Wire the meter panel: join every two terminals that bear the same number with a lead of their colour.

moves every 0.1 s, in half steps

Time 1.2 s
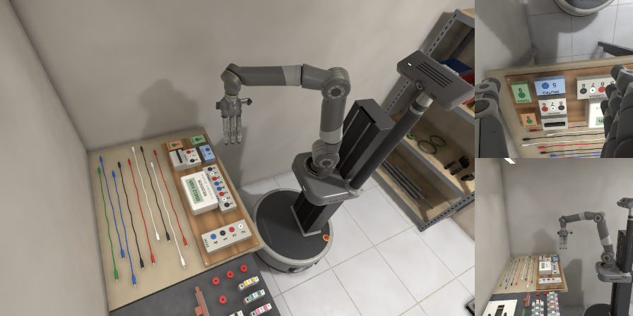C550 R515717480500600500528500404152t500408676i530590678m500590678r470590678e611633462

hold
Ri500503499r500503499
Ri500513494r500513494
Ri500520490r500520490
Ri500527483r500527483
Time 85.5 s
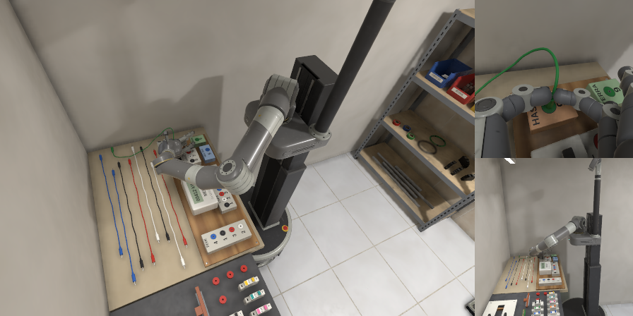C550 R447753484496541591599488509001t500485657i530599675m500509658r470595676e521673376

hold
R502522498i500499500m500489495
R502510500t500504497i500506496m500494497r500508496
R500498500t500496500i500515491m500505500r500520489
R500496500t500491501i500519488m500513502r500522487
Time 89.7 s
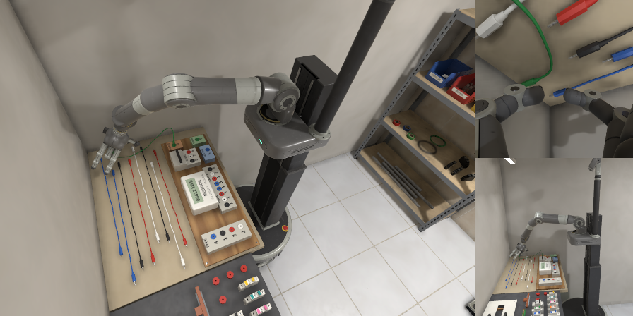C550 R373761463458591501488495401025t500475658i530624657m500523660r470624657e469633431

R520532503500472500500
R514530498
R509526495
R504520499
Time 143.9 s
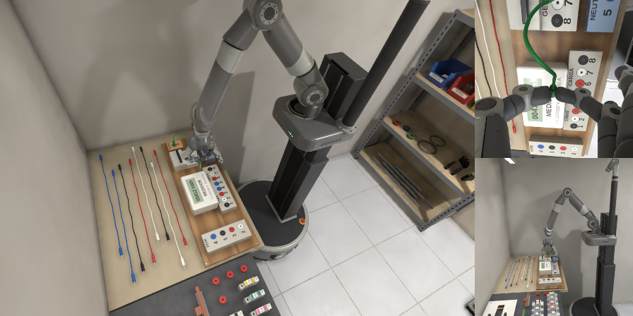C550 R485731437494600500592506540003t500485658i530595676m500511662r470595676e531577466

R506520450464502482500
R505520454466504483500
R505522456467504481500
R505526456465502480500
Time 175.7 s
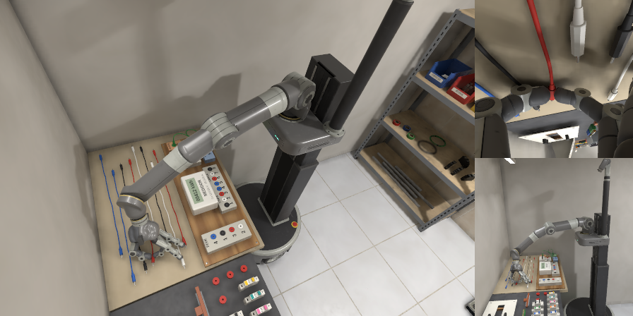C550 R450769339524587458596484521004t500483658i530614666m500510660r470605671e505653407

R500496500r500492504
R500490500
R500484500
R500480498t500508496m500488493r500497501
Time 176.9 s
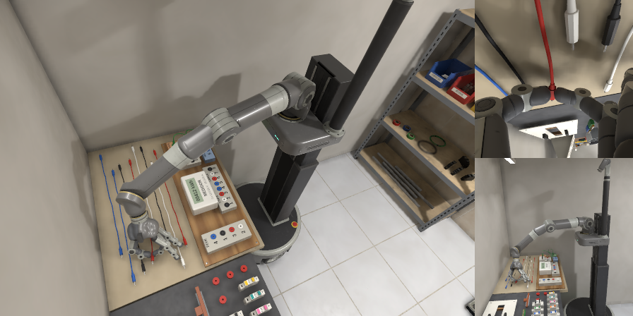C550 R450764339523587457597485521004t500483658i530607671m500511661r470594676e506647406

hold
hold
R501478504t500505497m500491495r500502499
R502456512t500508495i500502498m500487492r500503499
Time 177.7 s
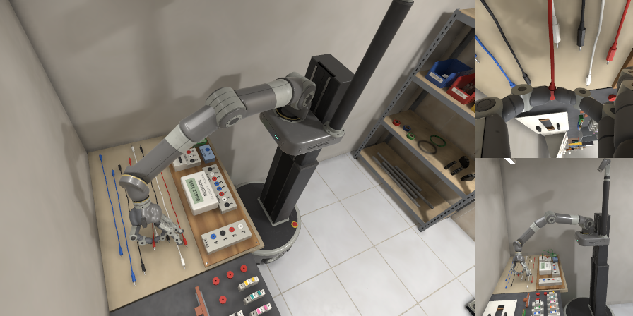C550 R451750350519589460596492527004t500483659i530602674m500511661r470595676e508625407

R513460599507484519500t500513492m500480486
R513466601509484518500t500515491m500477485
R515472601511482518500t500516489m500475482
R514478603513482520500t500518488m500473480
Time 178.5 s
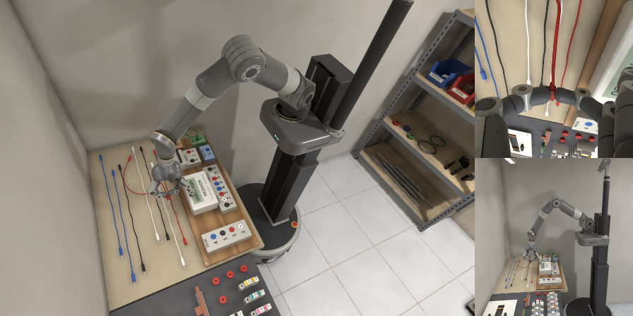C550 R457738396497597477585515550004t500484659i530603673m500511661r470595676e518592420

R515492601523486524500
R515492599525486524500
R513494597526488526500
R514498595530490529500
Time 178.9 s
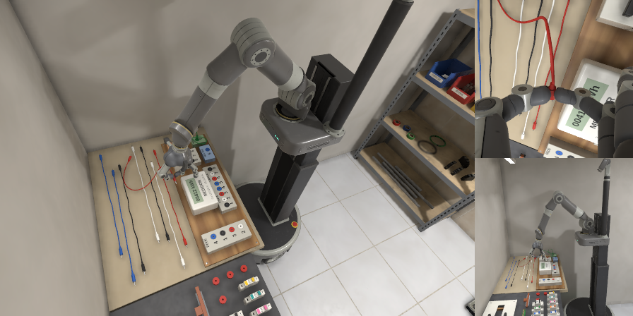C550 R460736418479598493576521562004t500484659i530603673m500511661r470595676e524583425

R516502596534490530500
R516504594536492530500
R514506591538492532500
R514508589539494532500e499532453
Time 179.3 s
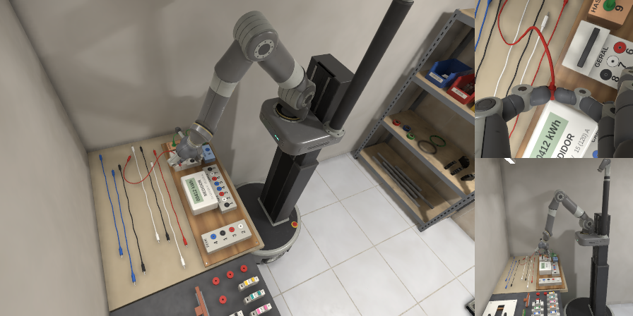C550 R463737439457589515566520573004t500484659i530603673m500511661r470595676e524581427

R515512587543496533500e502558421
R513516583545496533500e499584405
R512520581545496533500e489606403
R510524578546498531500e474622421
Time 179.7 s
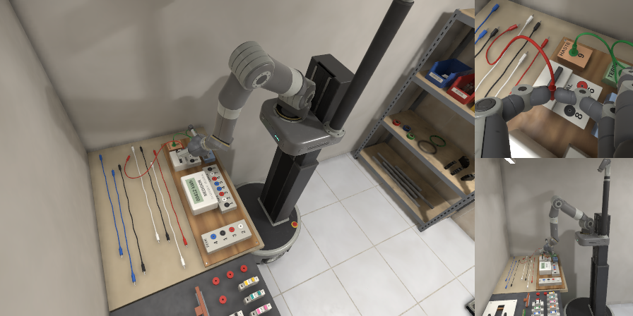C550 R466739459437568538559510580004t500484659i530603673m500511661r470595676e523597410

R510530568542500527500e479632430
R508536556535500522500e492634432
R506538537520500513500
R505536523
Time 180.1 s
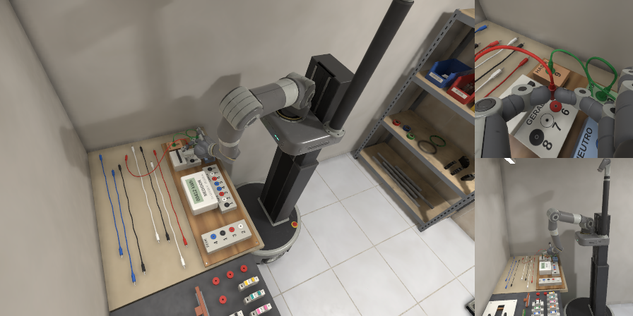C550 R467746471428546552558499582004t500484659i530603673m500511661r470595676e519622398

R500524512t500517488m500474481r500499501
Rt500514491i500503498m500479486r500497502
R500502498t500510493i500502499m500484490r500495503
Rt500509494i500503498m500486491r500497501
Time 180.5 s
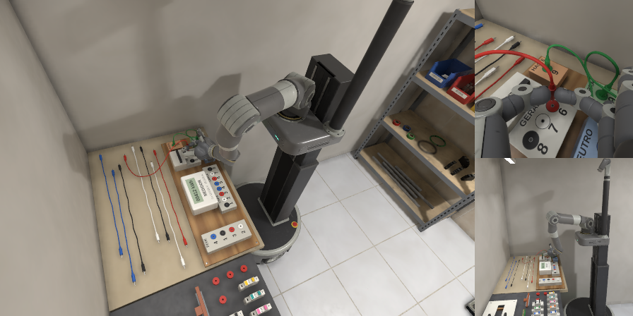C550 R467749473428546552558499581004t500484659i530602674m500511661r470592677e518626397

Ri500504497r500500499
Ri500504497r500502499
hold
Rr500502499
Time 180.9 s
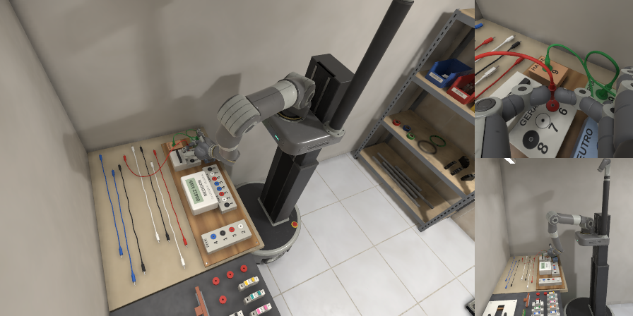C550 R467749473428546552558499581004t500484659i530601674m500511661r470593677e518626397

hold
Ri500507496r500513493
Rr500516491
Rr500516491
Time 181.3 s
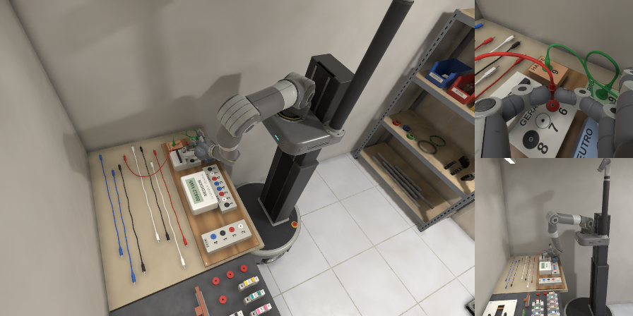C550 R467749473428546552558499581004t500484659i530605672m500511661r470603671e518626397

Ri500506496r500516490
Ri500506496r500512492
Ri500506496r500510492
Ri500506496r500508493
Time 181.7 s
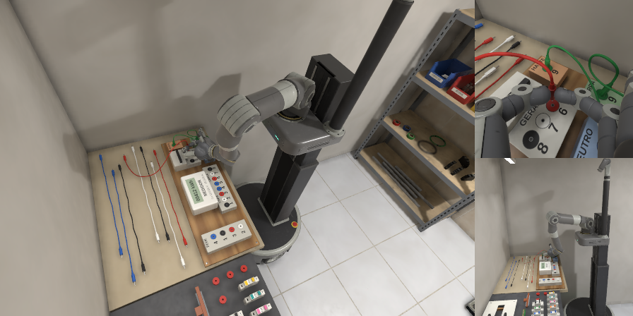C550 R467749473428546552558499581004t500484659i530611668m500511661r470619661e518626397

Ri500506495
hold
hold
hold
hold
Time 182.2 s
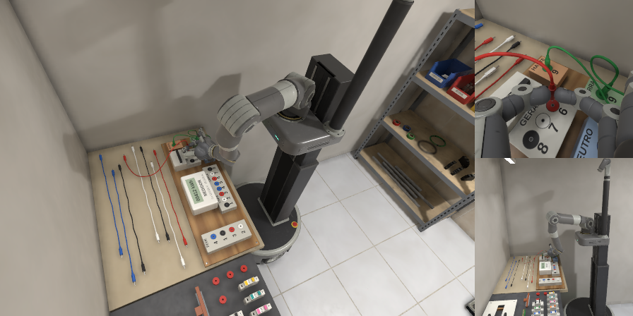C550 R467749473428546552558499581004t500484659i530612668m500511661r470624657e518626397

R504504499
R508510499
R506510499
R502506498
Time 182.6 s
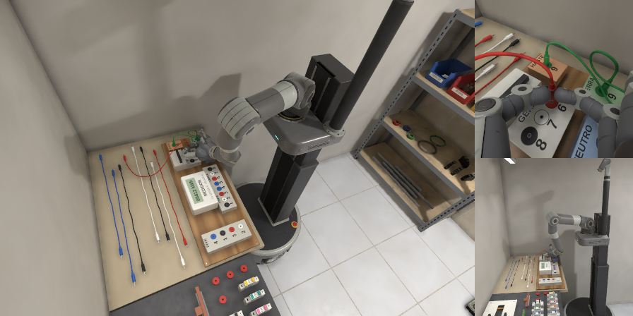C550 R469750472428546552558499581004t500484659i530612668m500511661r470624657e519628396

R500506500
R500506502
R498506502
hold
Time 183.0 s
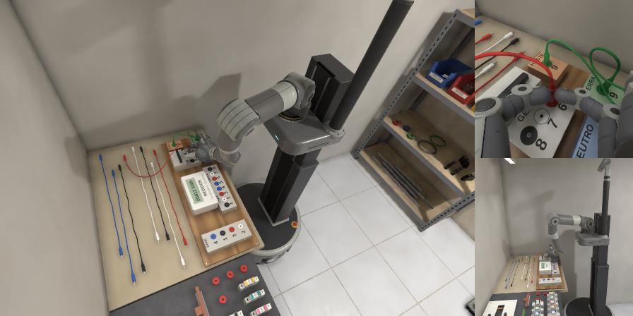C550 R468752472428546552558499581004t500484659i530612668m500511661r470624656e518630396

R500504502
R500504502
hold
R498502500
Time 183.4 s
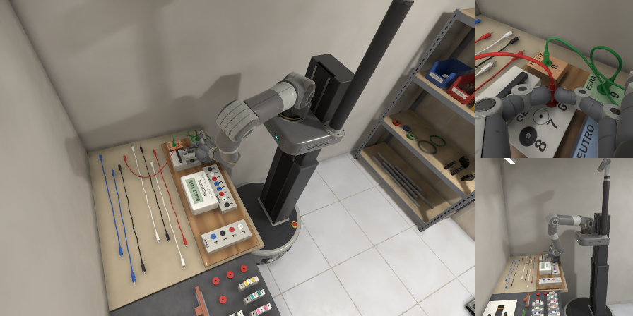C550 R468752473428546552558499581004t500484659i530612668m500511661r470625656e518630396

hold
hold
hold
R500502500
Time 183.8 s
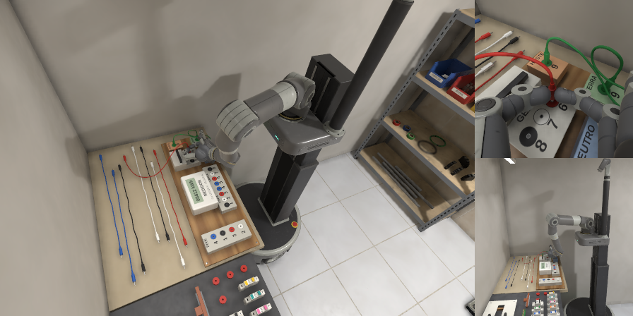C550 R468753473428546552558499581004t500484659i530612668m500511661r470625656e518631396

hold
R502502500
R502504500
R500504500
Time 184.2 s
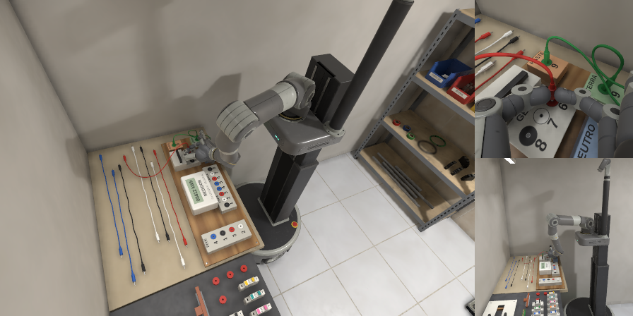C550 R468753473428546552558499581004t500484659i530612668m500511661r470625656e518631396

R500504500
hold
R500504500
R500506500
hold
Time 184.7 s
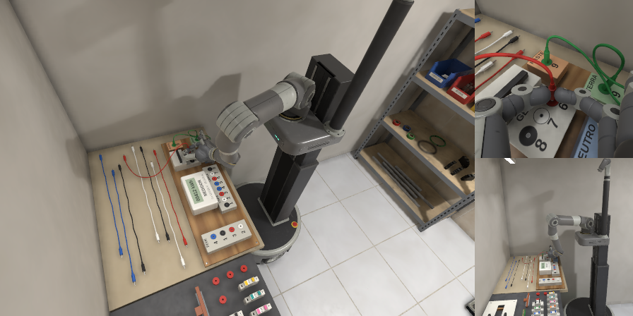C550 R468753473428546552558499581004t500484659i530612668m500511661r470625656e518632396

R500506500
R500508500
hold
R502506500
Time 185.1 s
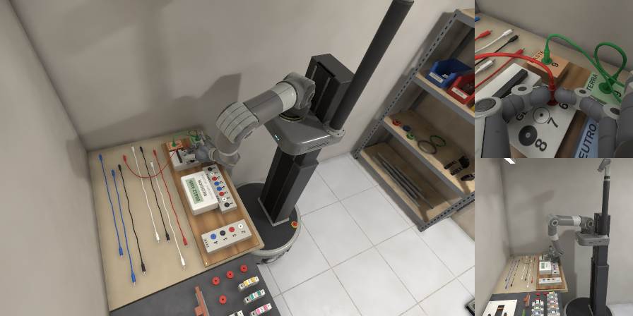C550 R468754473428546552558498581004t500484659i530612668m500511661r470625656e518632396

hold
hold
hold
hold
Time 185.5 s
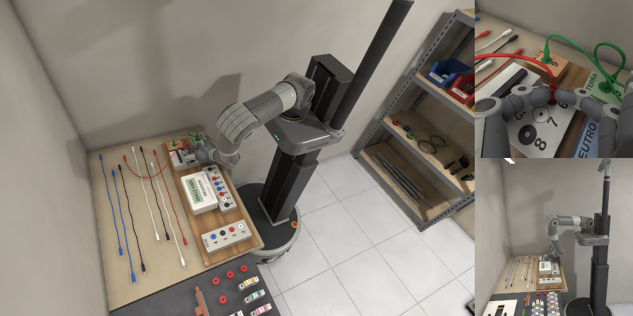C550 R468754473428546552558498581004t500484659i530612668m500511661r470625656e518632396

R500502500t500495499i500513489m500509499r500499502
R498498500500500500500t500494500m500511499
R497492504506500499500t500493500m500512500
R495486507510498498500t500497500m500504501
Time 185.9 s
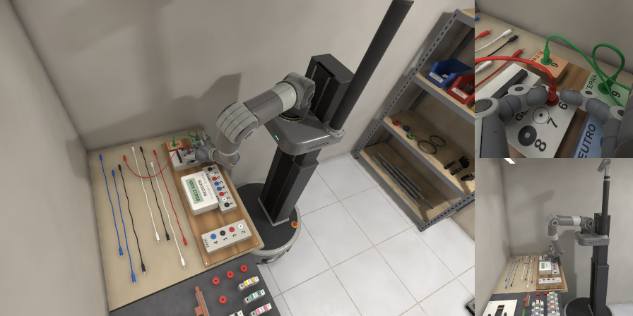C550 R468753473428545553558496581018t500479658i530619662m500520660r470625656e518632396

R495486507513498496500i500503497
R495486507513498496500t500501500i500503497m500498500
R495490503508498499500i500503497r500500499
Ri500503497
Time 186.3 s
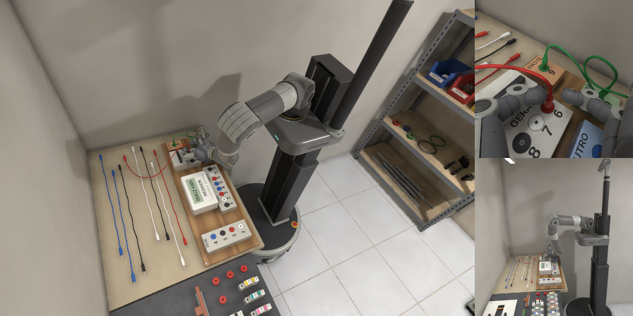C550 R467751474428542556556488582018t500478658i530618663m500520660r470624658e519631395

Ri500503497r500502498
hold
Rt500504500i500509493m500496500r500504496
Rt500505500m500495500
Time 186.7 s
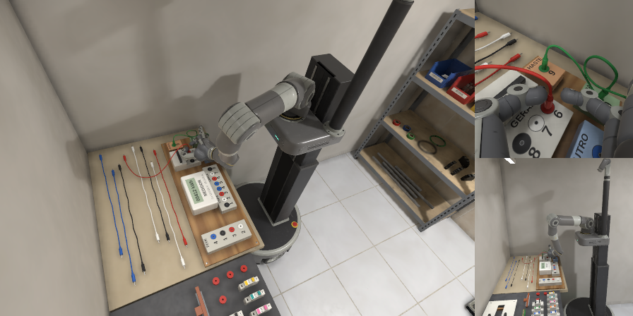C550 R467751474428542556556488582016t500479658i530617664m500519660r470622660e519632395

Rm500495500
Rt500504500m500495500
Rt500503500m500495500
Rt500504500m500495500
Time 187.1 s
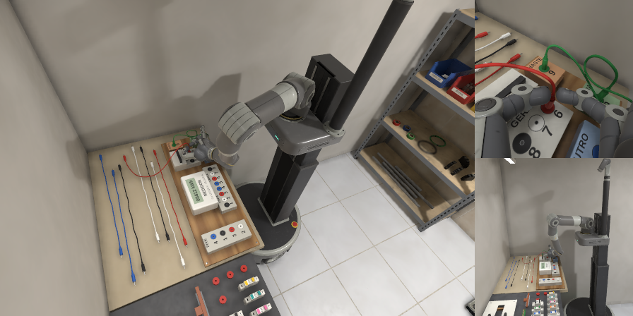C550 R467751474428542556556488582006t500484658i530623658m500513660r470620661e519632395

Rt500501500m500495500
Rt500501498i500501499m500497498
Rt500505497i500498502m500492495r500502499
Rt500508495i500494505m500488492r500498502
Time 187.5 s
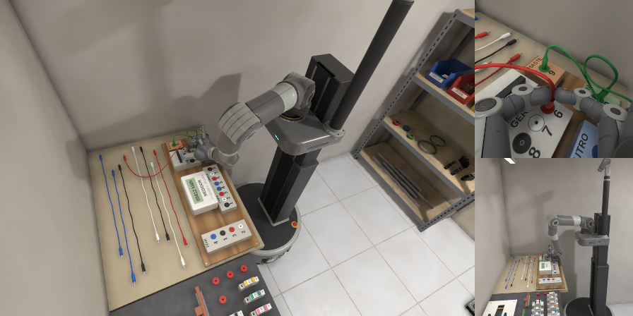C550 R467751474428542556556488582002t500485658i530623659m500510660r470620661e519632395

Rt500509496i500491507m500487493r500494505
Rt500508496i500491507r500492506
Ri500494504r500492506
Ri500498502r500494504
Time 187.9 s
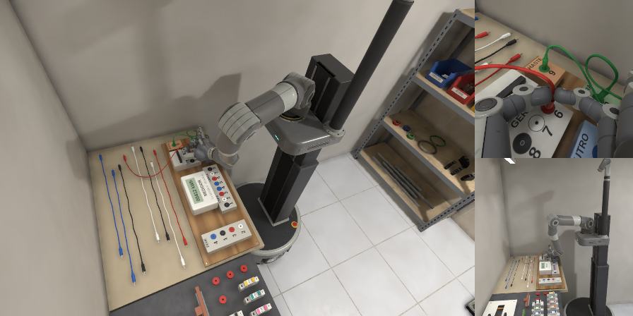C550 R467751474428542556556488582000t500486658i530609670m500509660r470613667e519632395

R502502502r500494504
R502506502
R500514500i500499501r500495503
R500518500i500496502
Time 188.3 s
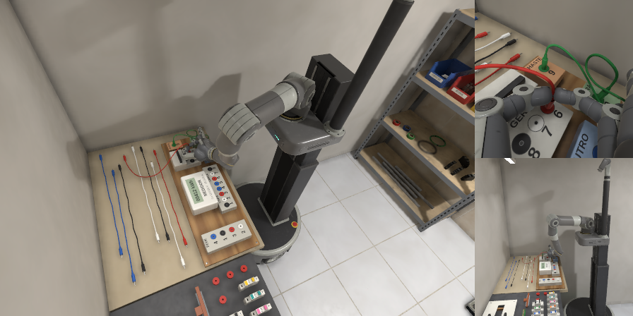C550 R467751474428542556557488582000t500486658i530609670m500509660r470606671e519633395

R502522500
R502524502i500498501r500497502
R504524501i500496502r500497502
R504524501
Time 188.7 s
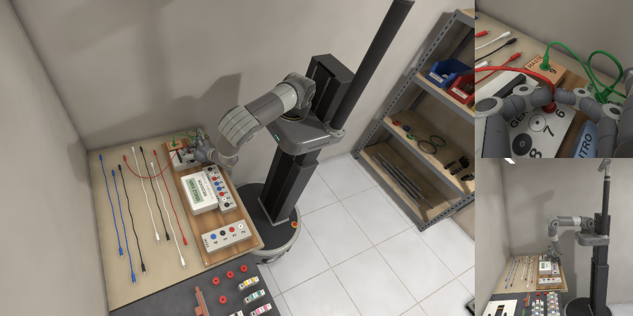C550 R466753474428541556557489582000t500486657i530604672m500509659r470603673e519635394

Ri500496502r500500499
Ri500496502r500501499
R506524501r500499500
Ri500497501r500496502
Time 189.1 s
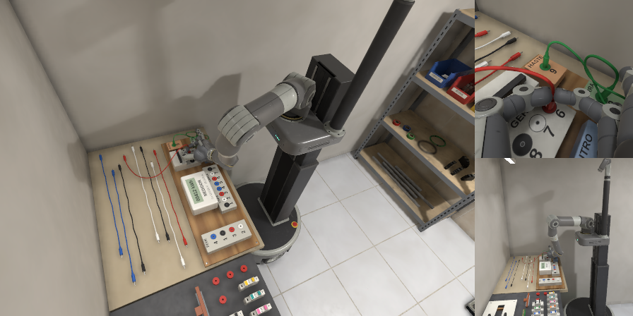C550 R466753474428542555557489582000t500486657i530600674m500509659r470603673e519634395

hold
Ri500497501r500495502
R506522501i500497501m500489494r500496502
R504510501t500503498i500505498m500494496r500504498
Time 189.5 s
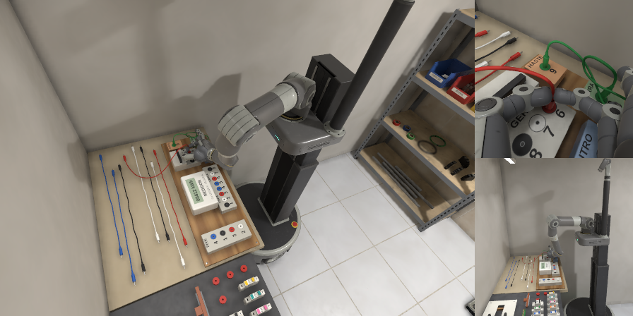C550 R466753474428542556557489582000t500486657i530597675m500509659r470599674e519634395

R502498500t500495500i500519489m500505499r500516490e497494504
R502496502t500490502i500521487m500512501r500516490
R502494500502500500500t500489502i500516489m500513501r500516489
R508482489t500492501i500512490r500513490
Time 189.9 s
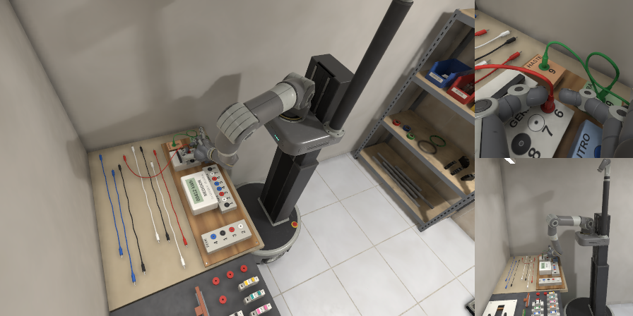C550 R467752474429542556557488582018t500478658i530618663m500519660r470616664e519632395

R512468476500500500500t500497500i500507494
R511462457492498497500m500501500
R507462440483498493500i500503497
R500468433470498485500i500501499e514388541
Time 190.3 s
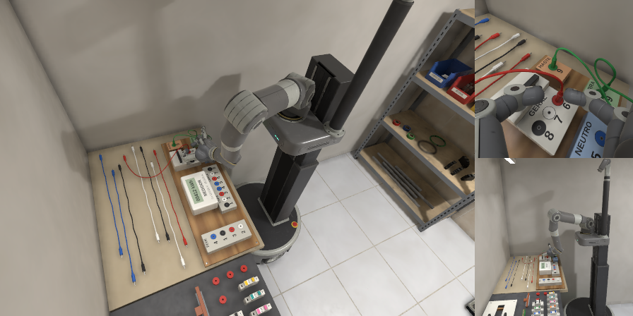C550 R469744465429548552555492583025t500475658i530624658m500523660r470624658e523618396

R495476430459496479500i500501499e499376571
R491480430451496474500
R487484429450496472500
R485486425448498468500
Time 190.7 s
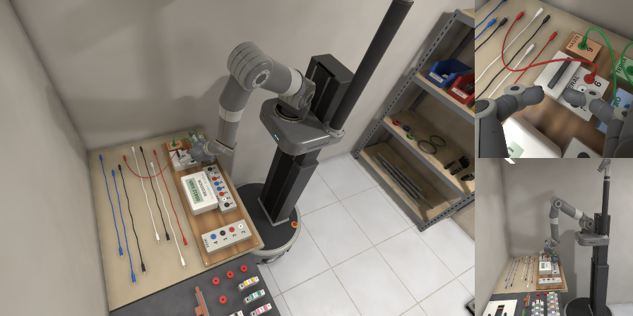C550 R467740448439573529554511584025t500475658i530623659m500523660r470624658e522592416

R484488423449500466500
R482490422453500466500
R480496422455502465500
R478498418457506463500r500501499
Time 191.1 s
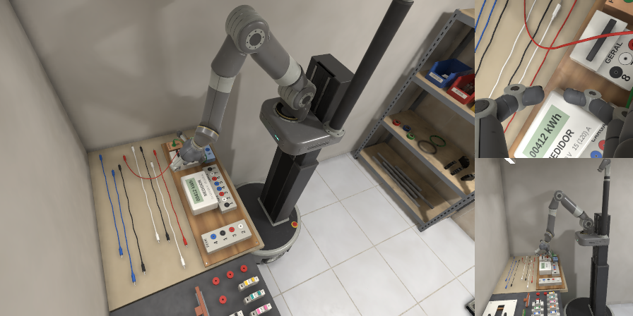C550 R464739430460592501559526576025t500475658i530623659m500523660r470624657e518580438

R479498414459508463500
R484502408463512462500
R492506396466520460500
R501510377468532457500r500493506
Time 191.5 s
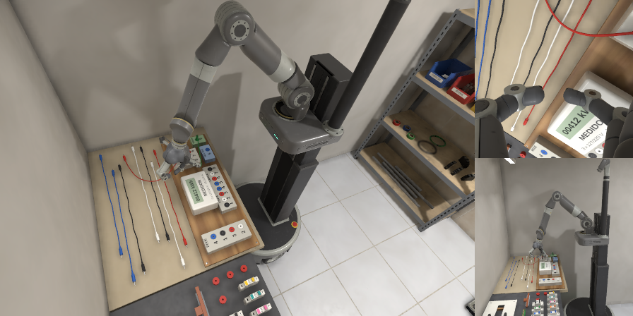C550 R456739417483596478562527573025t500475658i530623659m500523660r470636645e510584449

R507512361472544455500r500487513
R507498491502500502500r500484515 B500500500
R520494503508502513500r500482518
Rr500482515
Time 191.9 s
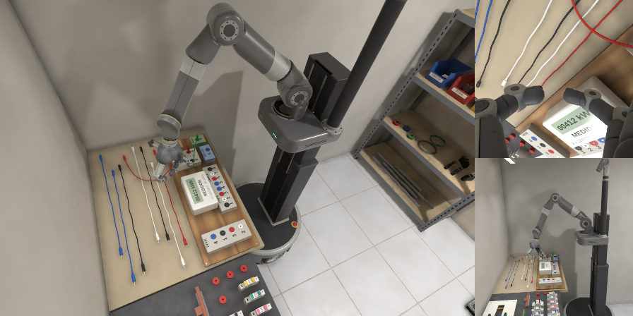C550 R454739414492596472549528583025t500475658i530623658m500523660r470627655e506588453

Rr500488510
R499504494i500502498r500481516
Rr500480517
Rr500480516
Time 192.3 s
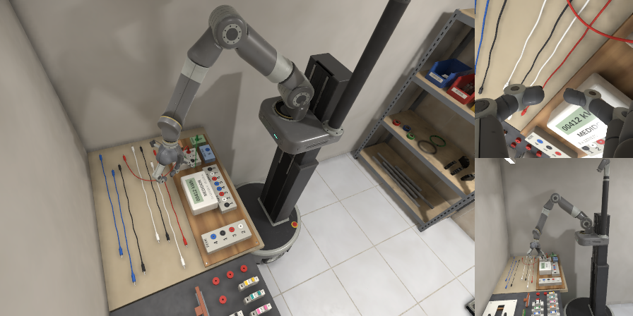C550 R454740415491596475555526580025t500475658i530623659m500523660r470629652e506588451

Rr500480516
Ri500503497r500478518
R507502479r500477518
Rr500477518
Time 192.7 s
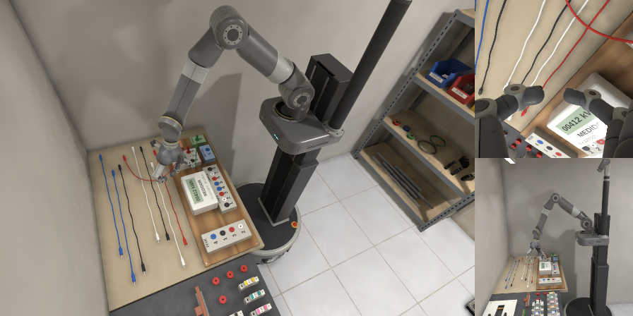C550 R454740415491596475555526580025t500475658i530623659m500523660r470628653e506588451

hold
Rr500476519
R506502487r500475519
R505502497r500475519
